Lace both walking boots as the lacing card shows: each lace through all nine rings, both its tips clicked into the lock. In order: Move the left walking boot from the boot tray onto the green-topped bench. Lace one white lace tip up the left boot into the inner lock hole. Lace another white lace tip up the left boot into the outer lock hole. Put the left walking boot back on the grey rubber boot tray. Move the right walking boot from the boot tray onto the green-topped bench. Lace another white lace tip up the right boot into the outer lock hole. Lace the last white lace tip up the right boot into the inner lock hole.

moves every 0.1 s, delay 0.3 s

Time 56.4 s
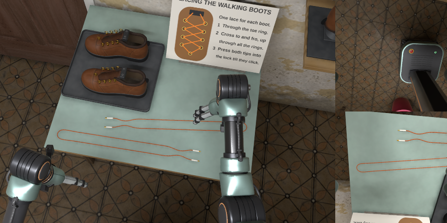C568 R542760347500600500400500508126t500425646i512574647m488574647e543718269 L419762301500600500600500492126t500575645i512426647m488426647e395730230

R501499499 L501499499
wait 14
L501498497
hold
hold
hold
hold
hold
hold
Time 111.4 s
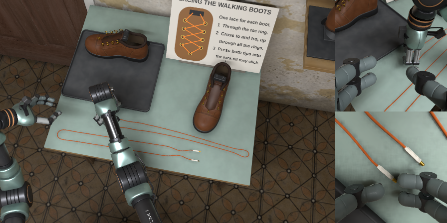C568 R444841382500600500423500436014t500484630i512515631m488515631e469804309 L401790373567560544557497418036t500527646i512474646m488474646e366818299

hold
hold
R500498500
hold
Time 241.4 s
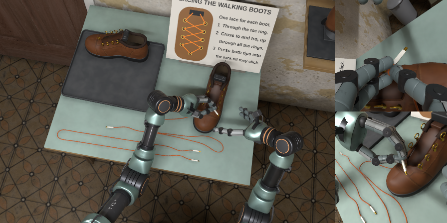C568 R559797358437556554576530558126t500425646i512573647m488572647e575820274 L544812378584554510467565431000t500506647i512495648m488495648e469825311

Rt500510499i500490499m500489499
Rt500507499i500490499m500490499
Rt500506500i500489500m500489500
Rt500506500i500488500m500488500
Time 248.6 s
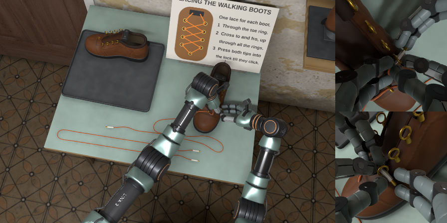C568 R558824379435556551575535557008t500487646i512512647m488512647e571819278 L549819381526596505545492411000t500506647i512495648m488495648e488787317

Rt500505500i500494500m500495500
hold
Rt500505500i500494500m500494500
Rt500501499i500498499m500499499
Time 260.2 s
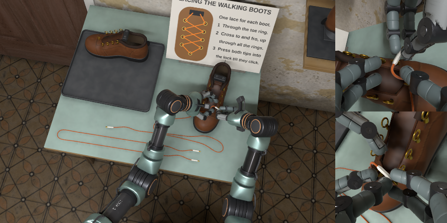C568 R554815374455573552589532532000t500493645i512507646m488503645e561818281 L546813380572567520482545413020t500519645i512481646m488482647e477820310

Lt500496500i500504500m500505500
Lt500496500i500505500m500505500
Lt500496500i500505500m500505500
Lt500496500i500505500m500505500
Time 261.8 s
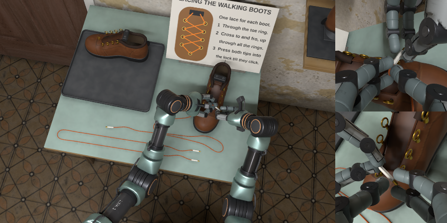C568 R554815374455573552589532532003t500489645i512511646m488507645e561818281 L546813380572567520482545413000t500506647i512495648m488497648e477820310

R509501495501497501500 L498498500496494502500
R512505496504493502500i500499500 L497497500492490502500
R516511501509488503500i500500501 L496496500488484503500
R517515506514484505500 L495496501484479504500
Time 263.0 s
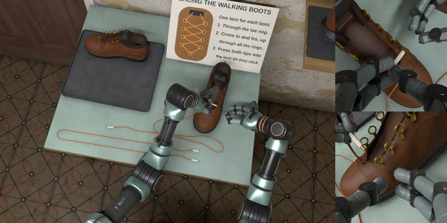C568 R564822376436557552574528560008t500487645i512512646m488512646e575819277 L542811382548585522532506406000t500507646i512495647m488497648e483809313

L502507500493500508500
L502504499t500492497i500506498
Lt500493498i500505498
hold
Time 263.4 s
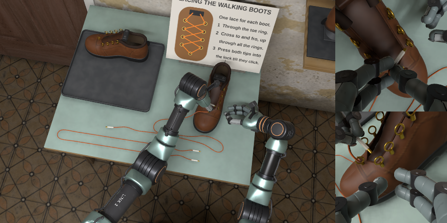C568 R564822376436557552575528560008t500487645i512512646m488512646e574819277 L542815383527596509546495411000t500507646i512495647m488497648e486792318

hold
hold
R496499500500501500500 L499499498500500499500t500494497
R494500501499502500500 L499499498499499498500
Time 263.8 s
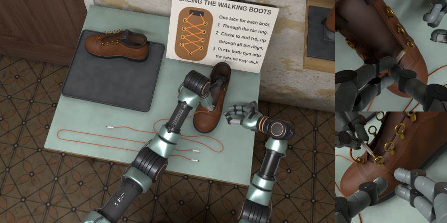C568 R564822376436557552575528560008t500487645i512512646m488512646e574819277 L542816383526596507545495411000t500506647i512495648m488497648e486791318

R492501501498502500500 L499499499499499496500
R493501501498502500500 L501498499499499495500
R495500501 L504500498499500496500
L506502497
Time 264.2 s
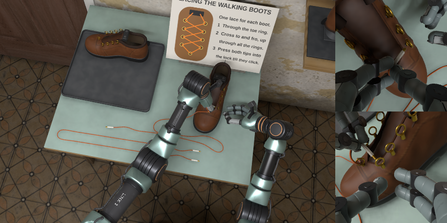C568 R563822376437558552576529559008t500487645i512512646m488512646e573819277 L542816383528596507546493411000t500507647i512495648m488497648e485792318

L508504497500500499500
R499499499 L509505497
R496500501 L508505497
R494501502 L508504497
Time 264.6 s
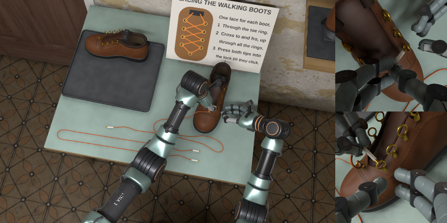C568 R561823377438558552576530557008t500487645i512512646m488512646e572819277 L544817383532595506545490411000t500507647i512495648m488497648e485793318

R493502503 L506503497
R493502503 L505502497
R494501502 L503501498
hold
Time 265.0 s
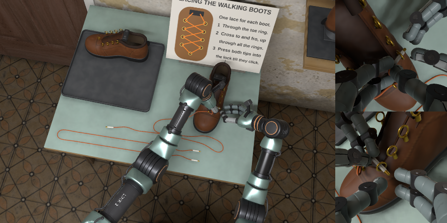C568 R560824378438558552576530557008t500487645i512512646m488512646e571819278 L548819382532595506546490412000t500507647i512495648m488497648e487793317

hold
hold
R499500499499500499500
R499500499497501498500
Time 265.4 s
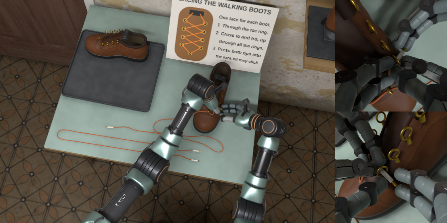C568 R558824379438558552576530557008t500487645i512512646m488512646e570819278 L549820381532594506546490412000t500507647i512495648m488497648e487792317

R499499499497501498500
R500499498497500498500
R500500498498500499500
hold
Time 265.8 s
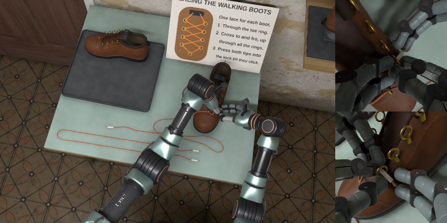C568 R558825379439560551577530556008t500487645i512512646m488512646e570818279 L549820381532594506546490412000t500507647i512495648m488497648e487792317

hold
Rt500503500i500497500m500496500
Rt500504500i500496500
Ri500496500m500495500
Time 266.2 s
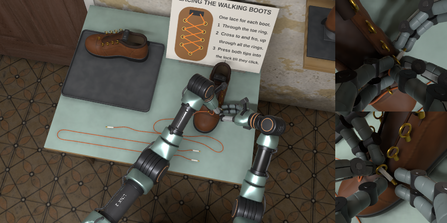C568 R558825379440562550577531555008t500487645i512512646m488512646e569817279 L549820381532594506546490412000t500507647i512495648m488497648e487792317

Rt500504500i500496500m500495500
Rt500504500i500496500m500496500
Rt500501500i500499500m500499500
Rt500502498i500497498m500499498
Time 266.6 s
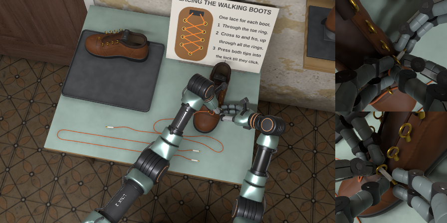C568 R558825379440562550577531555001t500490645i512509646m488508647e569817279 L549820381532594506546490412000t500507647i512495648m488497648e487792317

Rt500505497i500495497m500497498
Rt500506497m500496498
Ri500495498
Lt500496498i500503498m500503498
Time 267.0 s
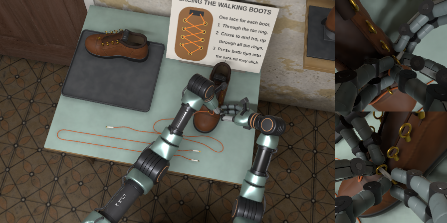C568 R558825379440562550577531555000t500491645i512508647m488505646e569817279 L549820381532594506546490412000t500507647i512495648m488497648e487792317

Lt500501499i500498499m500497499
Lt500504499i500495499m500493499
Lt500505499m500493499
Li500495500m500494500
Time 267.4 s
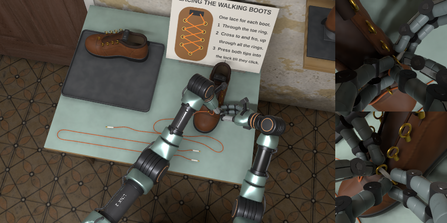C568 R558825379440562550577531555000t500493644i512507646m488503645e569817279 L549820381532594506546490412000t500507646i512495647m488497648e487792317

Lt500502500m500497500
Li500499500m500499500
Lm500501500
R502499499 Li500501500
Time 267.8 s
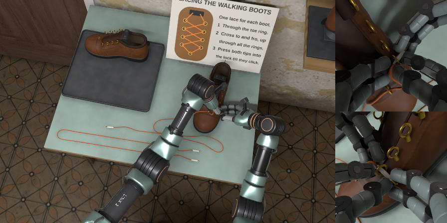C568 R558825379440562550577531555000t500493644i512507646m488503645e569817279 L549820381532594506546490412003t500511645i512491646m488490647e487792317

R505500499
R508500498
R509501498
R508500498
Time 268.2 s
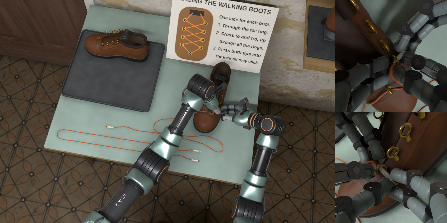C568 R559825379440562550577531555000t500493644i512507646m488503645e570817279 L549820381532594506546490412005t500512645i512489647m488490647e487792317

R504500499
R502499499
hold
hold
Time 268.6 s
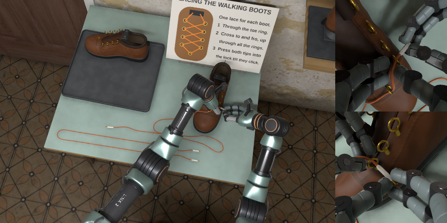C568 R562826378440562550577531555000t500493644i512507646m488503645e572817279 L549820381532594506546490412005t500512645i512490647m488490647e487792317

hold
R501500499
R503501498
R504502498
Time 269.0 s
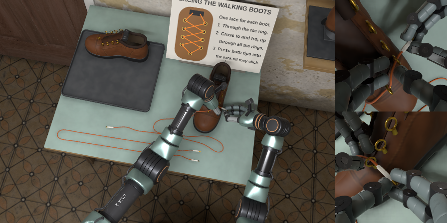C568 R563826378440562550577531555000t500493644i512507646m488503645e572817279 L549820381532594506546490412005t500512645i512490647m488490647e487792317

R502501498
R501500498
Ri500494498
hold
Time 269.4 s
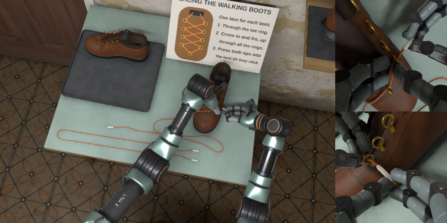C568 R564827378440562550577531555000t500493644i512507646m488503645e573817278 L549820381532594506546490412005t500512645i512490647m488490647e487792317

hold
R500498501
R502497503
R506495505
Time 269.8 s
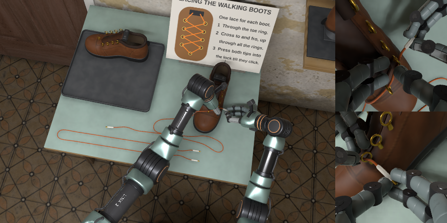C568 R565827378440562550577531555000t500493644i512507646m488503645e573817278 L549820381532594506546490412005t500512645i512490647m488490647e487792317

R508495505
R508495503
R505496501
R502497499
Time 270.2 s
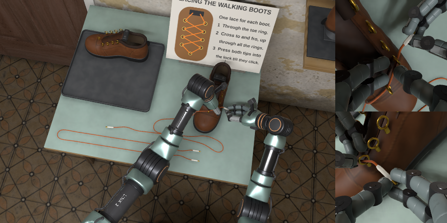C568 R566826379440562550577531555000t500493644i512507646m488503645e575814280 L549820381532594506546490412005t500512645i512490647m488490647e487792317

R500498499
hold
hold
R499497498 L498496499
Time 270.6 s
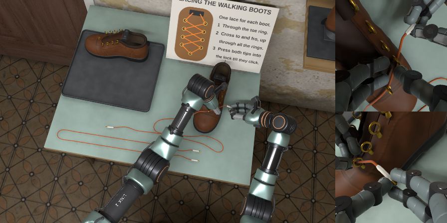C568 R569825380440562550577531555000t500493644i512507646m488503645e576812280 L549820381532594506546490412005t500512645i512490647m488490647e487792317

R499494497499501499500 L496492499
R498488495497504498500 L493487498
R495483492495507497500 L491484498t500504500i500495500m500495500
R491481490490512494500 L491483498503504499500t500512500i500487500m500487500
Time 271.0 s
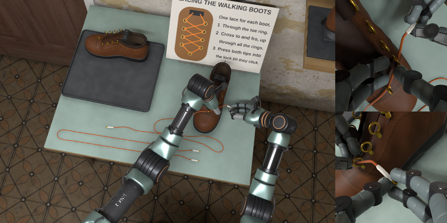C568 R569825380440562550577531555000t500493644i512507646m488503645e576812280 L549820381532594506545490412005t500512645i512490647m488490647e487792317

R488480489486517491500 L493484499507509497500t500515500i500485500m500485500
R488481490485519490500 L497489499511514496500
R489484491486519491500 L500491500515519494500
R493490494490514494500 L502492500517522494500
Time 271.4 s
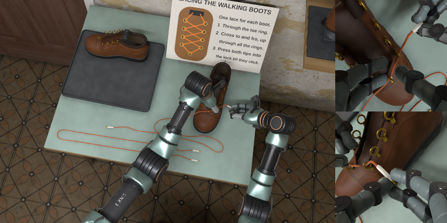C568 R567818377450571550586532541000t500493644i512507646m488503645e570813282 L546813381534594507542492410019t500519645i512483647m488483647e486793317

R495493496493508496500 L502493500518524493500
L503493500518524493500
R499498499499501499500 L503494500518523493500
L504495500516520494500
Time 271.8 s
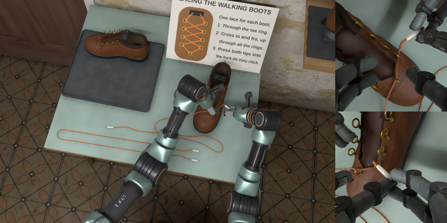C568 R563814374468583546595528516000t500493644i512507646m488503645e563811285 L546810382543589515520506402035t500527645i512475647m488475647e485800316

L505498500513516495500
L508502499508510497500
L510506497504505499500
L511508497
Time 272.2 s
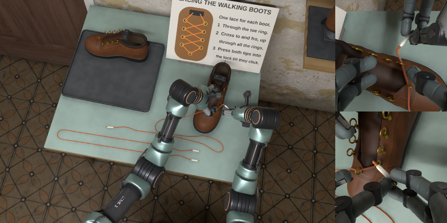C568 R563813374471585544596527512000t500493644i512507646m488503645e562809286 L548807382558579519490530405036t500527645i512474647m488474647e483807314

L511508497
L508506498
L505504498
hold
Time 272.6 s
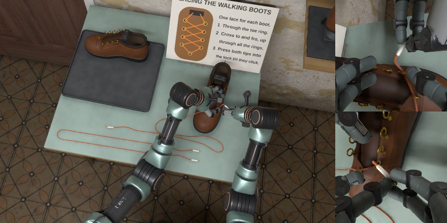C568 R563813374471585544596527512000t500493644i512507646m488503645e562809286 L553810382562576519482538409036t500527645i512474647m488474647e484809312

hold
L500499499
hold
Lt500496500i500504500m500505500
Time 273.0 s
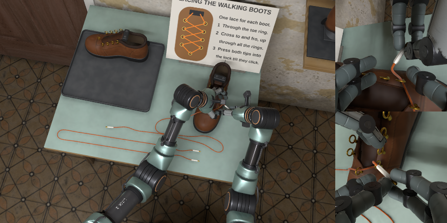C568 R563813374471585544596527512000t500493644i512507646m488503645e562809286 L555812381562576519482537409036t500527645i512474647m488474647e485809311

L499499499499500499500t500489500i500511500m500511500
L499499499498500498500t500497499i500503499m500503499
L499499500496500498500t500498500i500502500m500503500
L499499500496500497500t500499500i500501500m500501500
